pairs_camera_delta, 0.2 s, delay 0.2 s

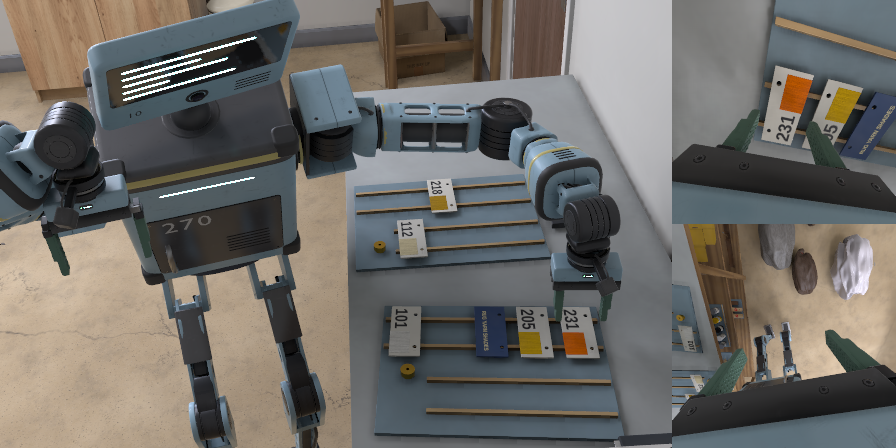R -341 48 1206, 9 80 59, -97 21 -14, 110. L 434 158 1444, 9 80 59, -99 2 13, 66. Base. Camera 1088, -9 -80 -59

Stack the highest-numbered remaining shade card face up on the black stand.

R: position x=+0 y=+0 z=+0 | L: position x=+2 y=+16 z=+12 rotation rx=+0.0 ry=+0.0 rz=+0.0 | base forward=+0 left=+0 turn_left=+0.0
